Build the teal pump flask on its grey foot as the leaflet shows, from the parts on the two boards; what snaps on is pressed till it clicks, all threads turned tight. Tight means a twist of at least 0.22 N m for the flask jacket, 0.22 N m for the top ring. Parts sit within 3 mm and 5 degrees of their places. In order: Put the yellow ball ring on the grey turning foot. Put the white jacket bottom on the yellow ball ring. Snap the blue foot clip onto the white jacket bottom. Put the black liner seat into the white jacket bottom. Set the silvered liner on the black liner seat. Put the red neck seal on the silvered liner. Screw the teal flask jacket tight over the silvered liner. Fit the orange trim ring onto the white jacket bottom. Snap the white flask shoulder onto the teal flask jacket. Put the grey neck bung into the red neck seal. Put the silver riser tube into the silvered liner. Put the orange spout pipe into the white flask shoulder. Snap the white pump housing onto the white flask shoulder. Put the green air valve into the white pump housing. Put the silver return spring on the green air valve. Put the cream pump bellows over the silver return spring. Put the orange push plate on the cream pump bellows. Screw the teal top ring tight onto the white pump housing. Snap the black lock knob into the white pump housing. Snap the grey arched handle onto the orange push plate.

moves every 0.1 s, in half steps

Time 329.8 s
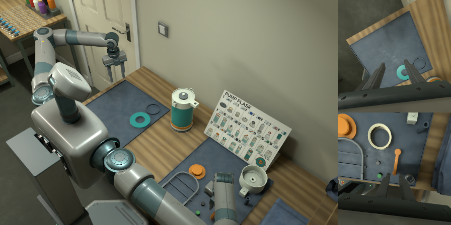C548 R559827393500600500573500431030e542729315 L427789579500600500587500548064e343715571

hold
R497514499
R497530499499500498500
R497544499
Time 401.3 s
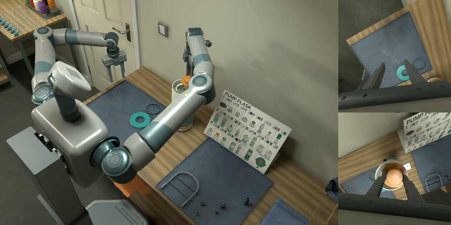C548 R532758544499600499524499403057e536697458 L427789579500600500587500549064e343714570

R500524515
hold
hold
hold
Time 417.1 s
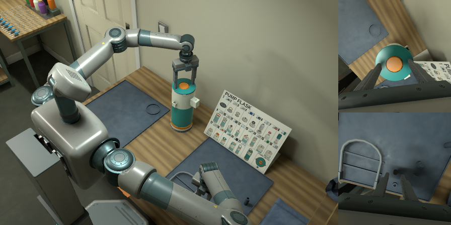C548 R548836410500600501582500442039e555731334 L525768544500600500596500527090e440700549

L496524501500644500500
L496524501501644502500e503526503
L496524501500644500500e504528505
L496524501500644500500e503522503
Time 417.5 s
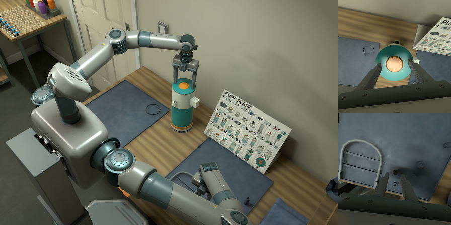C548 R548836410500600501582500442039e555731334 L525769544500600500587500450090e440703550

L496524501501644502500
L496524501501646502500
L496524501501646502500
L494524502500644500500e504526505
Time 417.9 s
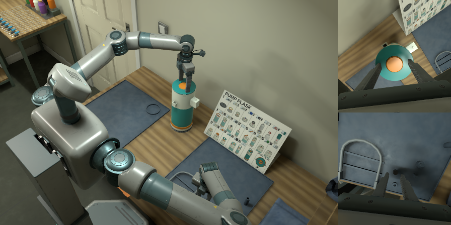C548 R548836410500600501582500442039e555731334 L525769544500600500534500406090e440705550

L494524502500644500500e501520504
L494524502500644500500e503520503
L496524501501644502500e506524500
L497524503501644502500e504524501
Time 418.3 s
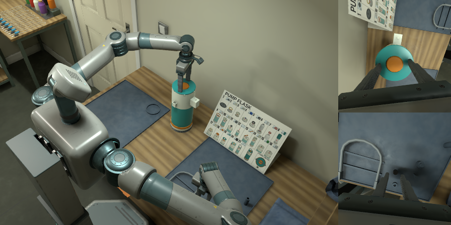C548 R548836410500600501582500442039e555731334 L525769544500600500456500410090e440707551

L497524503500644500500e505524503
L497524503500644500500e503520501
L496524501500646500500e503520501
L496524501502646499500e503524503
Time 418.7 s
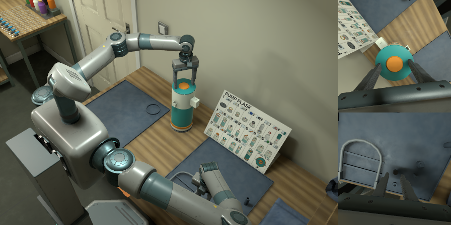C548 R548836410500600500582500442039e555731334 L525769544500600500402500479090e440708551

L496524501500644500500e503524503
L497524503500644500500e503524503
L497524503500644500500e501518502
L496524501500644500500
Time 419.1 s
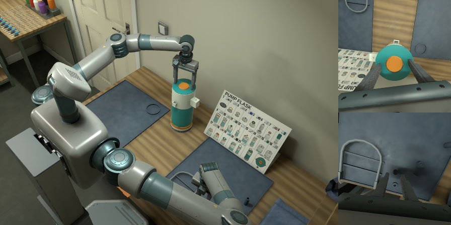C548 R548836410500600500582500442039e555731335 L525769544500600500417500555090e440710551

L498524501500644500500
L498524501500638500500
L498524501500600500500
L496524501500558500500
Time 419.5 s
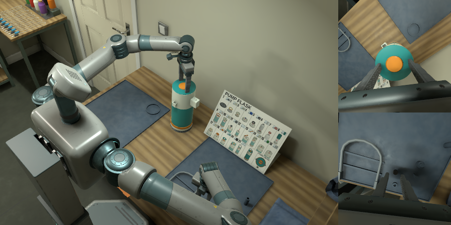C548 R548836410500600501582500442039e555731334 L525769544500600500469500595090e440711551

hold
hold
hold
hold
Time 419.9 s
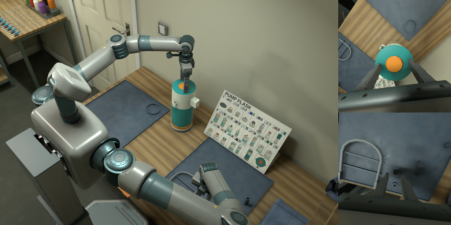C548 R548836410500600501582500442039e555731334 L525769544500600500486500599090e440712551

hold
L498504501e503496497
L498488501500498500500
L498484501500480500500
L496484499500456500500
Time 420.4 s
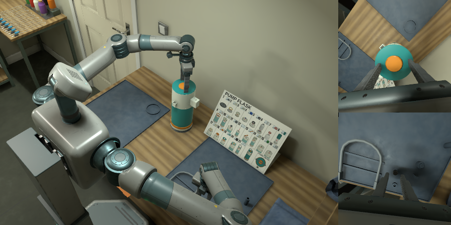C548 R549836411500600500582500442039e555731334 L525769545500600500483500599090e440710551

L495488497500426500500
L493492498500404500500e501490496
L496496499500390500500
L496498501500384500500
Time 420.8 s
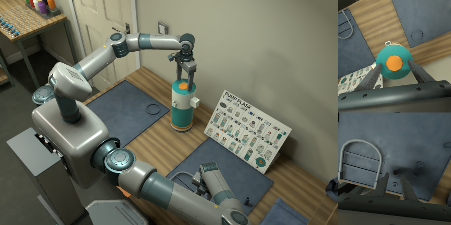C548 R548836410500600500582500442039e555731334 L525767544500600500440500580090e440709551

L498500501500380500500
L497500499500380500500
L497498499500378500500e505494494
L496500499500386500500
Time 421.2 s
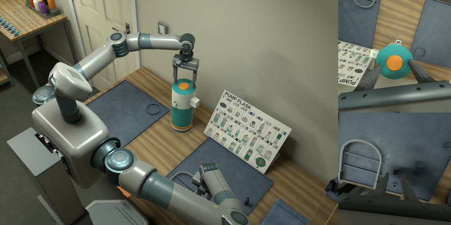C548 R548836411500600500582500442039e555731334 L525768544500600500403500525090e440708551

L496504499502416499500
L496514499
L496522499
L496526499500494500500
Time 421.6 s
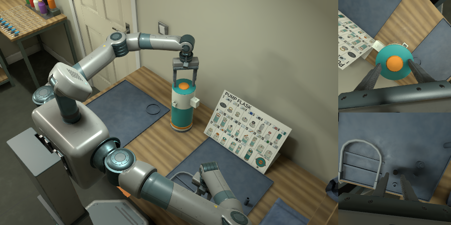C548 R548836410500600500582500442039e555731334 L525769544500600500401500490090e440708551

L496520499
hold
hold
hold
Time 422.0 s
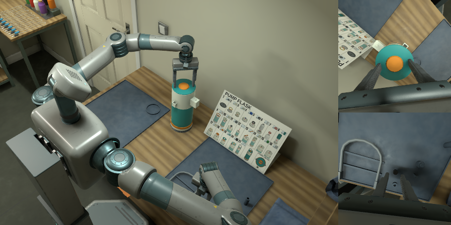C548 R548836410500600501582500442039e555731334 L525769544500600500401500489090e440709551

L496520501500526500500
L496522501500550500500
L496522501500560500500e504514501
L496522501500556500500e504514501
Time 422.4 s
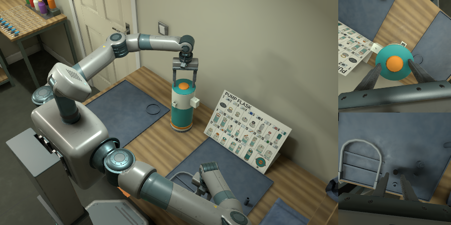C548 R548836410500600501582500442039e555731334 L525769544500600500400500508090e440709551

L496522501500548500500e504512501
L496522501500546500500e504514501
L496520501500544500500e504516501
L496520501500544500500e502512499
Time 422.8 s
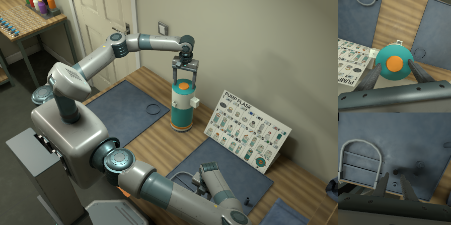C548 R548836410500600500582500442039e555731335 L525769544500600500406500533090e440709551

L496520501500544500500
L496520501500546500500
L496520501500546500500
L496520501500544500500
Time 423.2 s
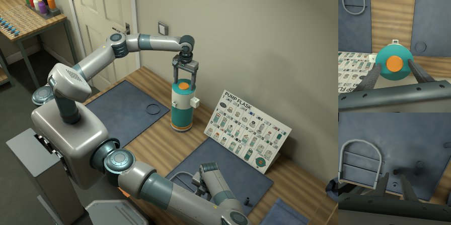C548 R548836410500600501582500442039e555731334 L525769544500600500416500554090e440710551

L496520501500536500500
L498500501500496500500
hold
hold
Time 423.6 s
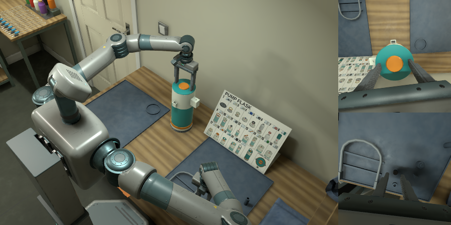C548 R548836410500600500582500442039e555731334 L525769544500600500419500559090e440710551

hold
hold
L496498501
L496492501
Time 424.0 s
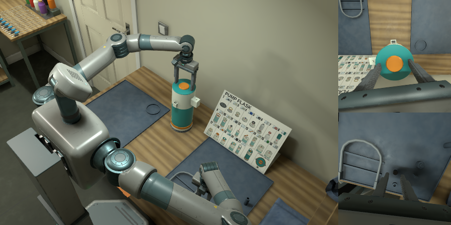C548 R548836410500600500582500442039e555731334 L525769544500600500418500557090e440710551

L496472501
L492448500
L472434504500496500500
L445436513500492500500e458462521
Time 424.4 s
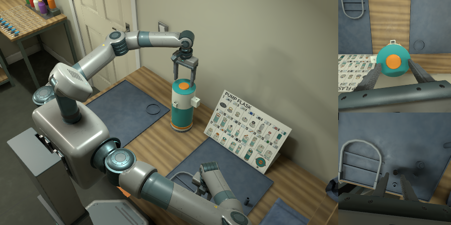C548 R548836410500600500582500442039e555731334 L523762545500600500417500556090e439707551

L406456527500488500500
L372480540500484500500
L347504547498480501500
L336520551498478501500e348514577
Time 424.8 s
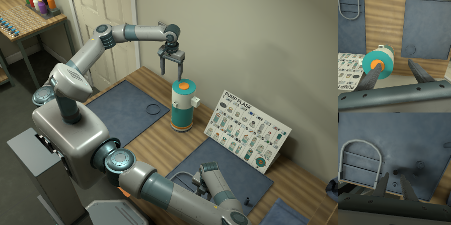C548 R548836411500600500582500442039e555731334 L504759551501600501413500549090e423704561

L333532550498478501500
R499502498 L335540547498478501500
R501514497 L336546547498480501500
R504530499500498500500 L336552547499480503500e342536537
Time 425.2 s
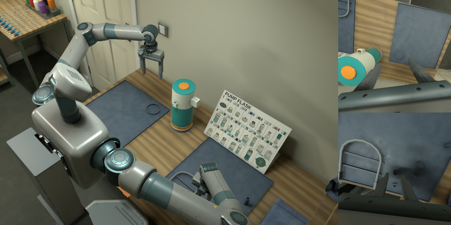C548 R549837410500600500582500442039e555732334 L478765559501600500408501538090e397708571

R504542501 L337556549499480503500e343536526
R503548501 L339558548501478502500e342536516
R500548500 L341558547500478500500e340542506
R500544500 L341562547500480500500e341540495
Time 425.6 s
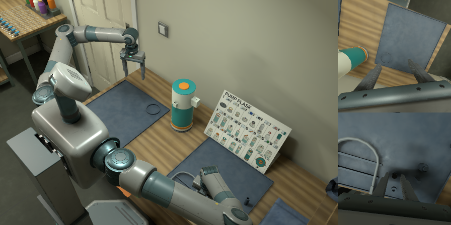C548 R549845411500600500582500443039e556733337 L452775567501600501404501527090e370713575

R497530499 L344564544498480501500
R497514499500500500462 L352564544499480503500
R497504499 L375560535499484503500
L401554526501488502500
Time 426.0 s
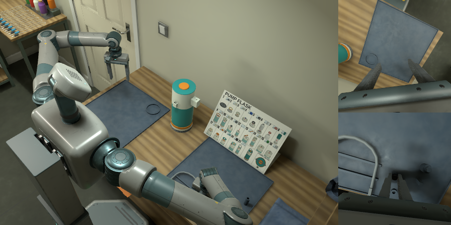C548 R549848411500600500582500443019e557735339 L430785574501600500401501517090e346720572

L440536516
L469520508
L488506502500498500500
hold
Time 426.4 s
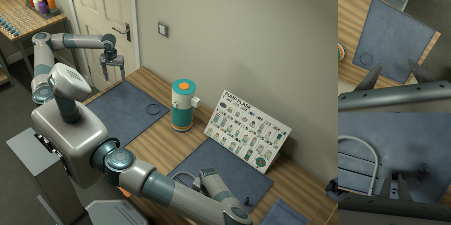C548 R549848411500600500582500443019e557735339 L424789575501600500401500515090e339722570

hold
L499498498
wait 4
L499498498
hold
hold
R500476500
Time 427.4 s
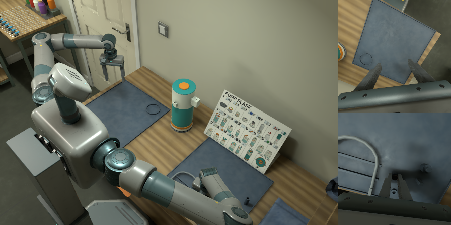C548 R549848411500600500582500443019e557735339 L424789575501600500401501514090e339722570

R499448504500498500500
R497410524500492500500
R496382547500482500500
R493370573500472500500e522464543
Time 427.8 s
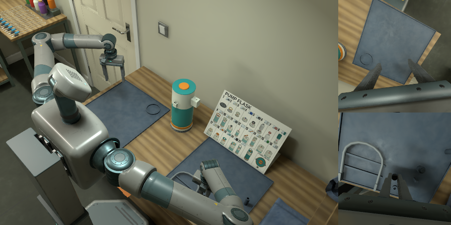C548 R549836414500600501584500446019e556732337 L425789575501600500401501514090e339722570

R492368597498464501500e537456572
R491374614498458501500
R490382624498456501500
R489390633500452500500
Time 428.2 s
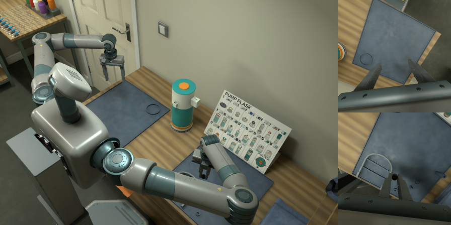C548 R548814434500600500595500468019e562725350 L425789575500600500401500514090e339722570

R488394638500450500500
R488400642500448500500
R488406644500448500500e519446649
R489410648502446499500e509444650
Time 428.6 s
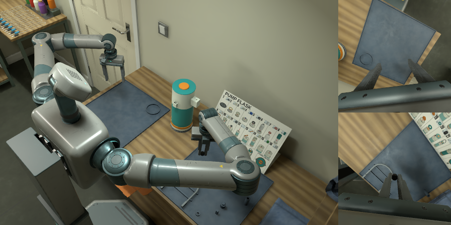C548 R547800454500600499600500493019e567717373 L425789575501600500401501514090e339722570

R488414650502446499500
R488418650502446499500
R489420652502444499500
R489424654502444499500
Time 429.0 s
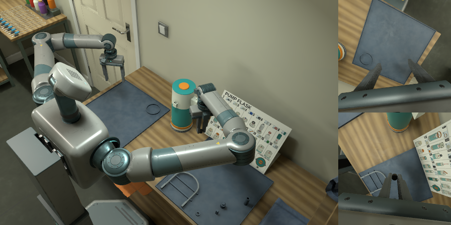C548 R545786478500600499597500524019e567709397 L424789575501600500401501514090e339722570

R488428657502444499500e465468651
R488434659502442499500e456472654
R489440660501442497500e446478655
R488448659501442497500e438488651
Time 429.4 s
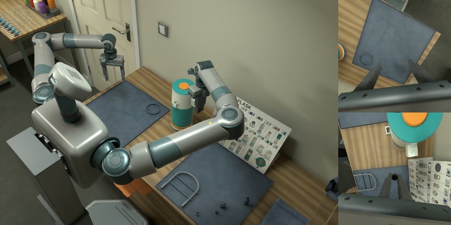C548 R543774508500600499582501557019e560704421 L424789576501600500401501514090e339722570

R489460652502444499500e431496647
R491484626502452499500 L501498496
R494506596504464499500
R499514557503478497500
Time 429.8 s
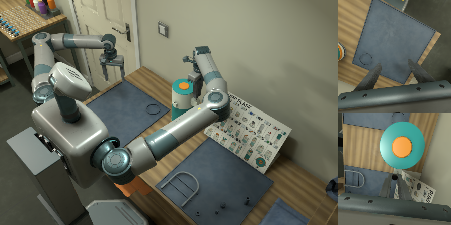C548 R542772528500600499565501576019e550704442 L424789576501600500401501514090e339722570

hold
hold
hold
hold
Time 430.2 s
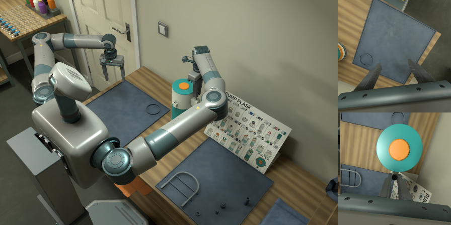C548 R542773530501600500563500578019e549705445 L425789575501600500401501514090e339722570

hold
hold
hold
R503498495
hold
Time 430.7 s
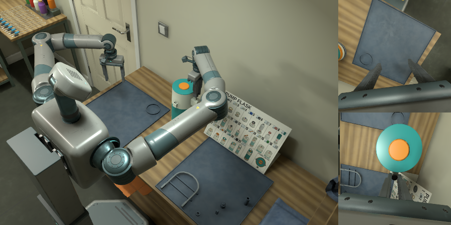C548 R542773531501600500563500578019e549705445 L424789575501600500401501514090e339722570

R503498495
hold
R501498496
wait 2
R500508494501500502500
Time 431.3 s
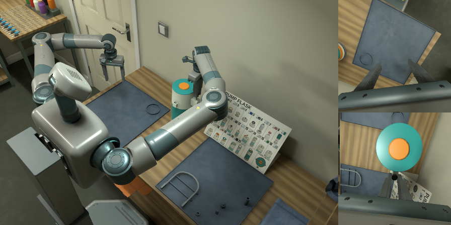C548 R542773530501600500563500578019e549705445 L424789575501600500401501514090e339722570

R500518492
R500524494
R501526496
R499526496
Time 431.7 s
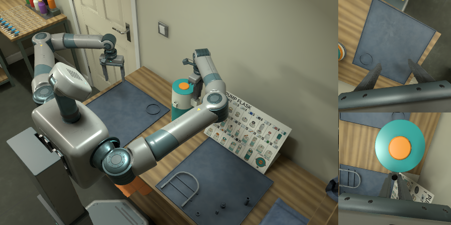C548 R543777530500600500563500578019e550707444 L424789575501600500401501514090e339722570

R499524496
R499516496
hold
hold
R499502496
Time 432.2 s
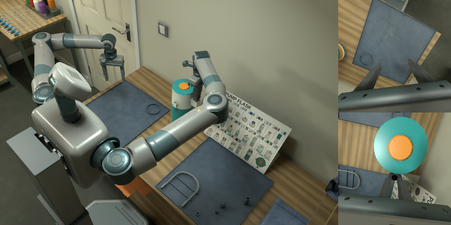C548 R542779530500600500563500578019e550709444 L424789575501600500401501514090e339722570

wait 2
R499510496
R499518496
R499526496
R499532498501500502500
R499532498
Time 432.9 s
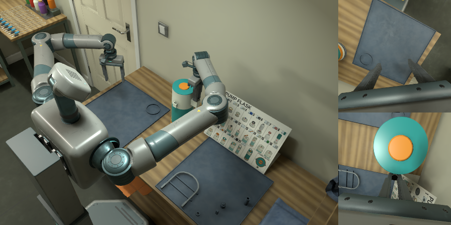C548 R542780530500600500563499578019e550710444 L424789575501600500401501514090e339722570

hold
hold
R499514496
R499498496500500500500e499494498
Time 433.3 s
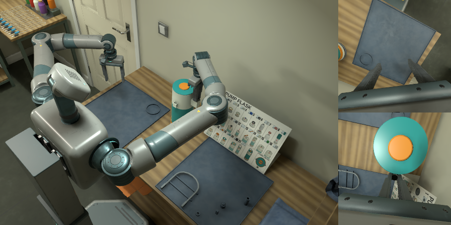C548 R542780530500600501563500578019e550710444 L424789575501600500401501514090e339723570

R501496496
R500496494500500500515
R500496494
hold
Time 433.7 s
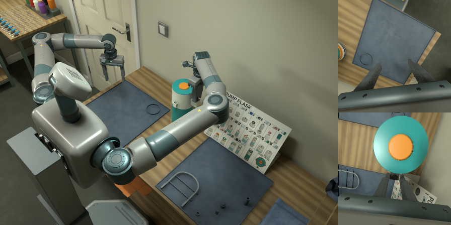C548 R543780530500600500563500578034e550709444 L424789576501600500401501514090e339722570

hold
R499492496
R499476498
R501454496
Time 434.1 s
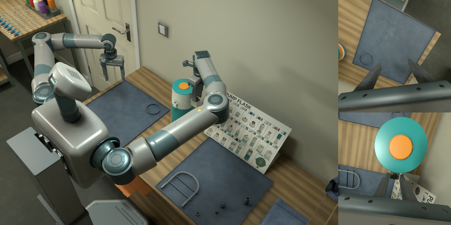C548 R542778529500600501563500578034e550709444 L424789575501600500401501514090e339722570

R500430485
R497420471
R497440442499502503500e517466459
R496472413497502503500
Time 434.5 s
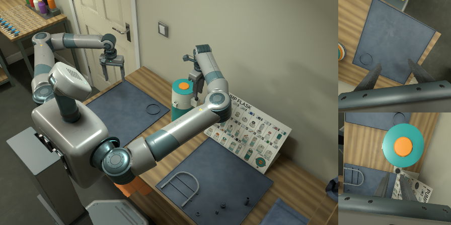C548 R542767524500600500563500577034e551703440 L424789575501600500401501514090e339722570

R495518389495504506500
R494552372494504506496
R492580366
R492592366494502506500e545546402
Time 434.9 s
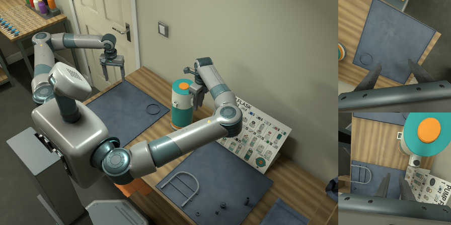C548 R541775505497600498565503576030e559705425 L425789575501600500401501514090e339722570

R491602369494502506500e539550404
R490604373494504506500e534552406
R491608377493504504500e528558414
R490612380493504504500e523560418
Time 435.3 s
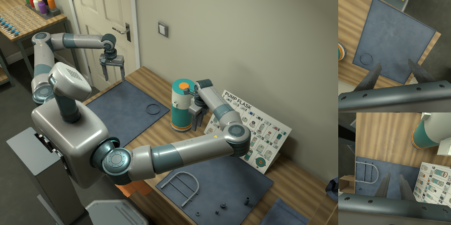C548 R540790487495600495566507575030e566713409 L424789575501600500401501514090e339722570

R490614382495502506500e517562419
R491616383495502506500e514562416
R492616385495502506500e510562417 Le507498502
R492616387495502504500e505560423
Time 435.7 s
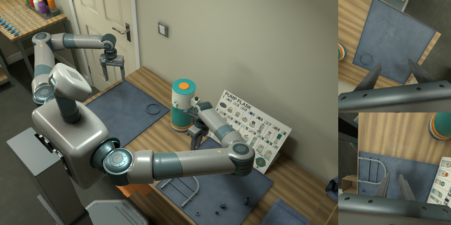C548 R539812467492599492567511574030e568723394 L425789575501600500401501514090e339723570

R491616392495502504500
R491614398495502504500
R493600416497502503500
R495582437497502503500
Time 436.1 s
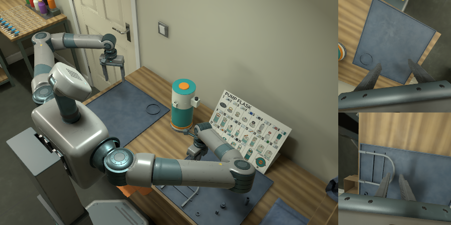C548 R538830451490599490567514573030e568732383 L425789575501600500401501514090e339722570

R496552461
hold
hold
R499502496
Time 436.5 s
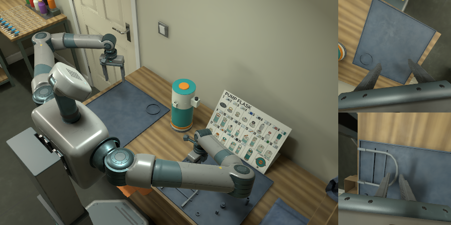C548 R538835448489599489568515572030e568736380 L425789575501600500401501514090e339722570

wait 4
R497498499
hold
hold
R498514501
R499530503501500497500
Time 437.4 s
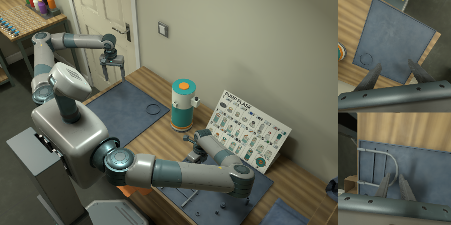C548 R538836448489599489568515572030e568736380 L425789575501600500401501514090e339722570

R499546503
R499550503
R500550500e498522520
R500546500
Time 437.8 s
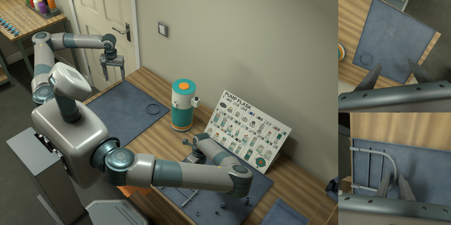C548 R537843449490599489568515572030e568740382 L425789575501600500401501514090e339722570

R500532500
hold
hold
hold
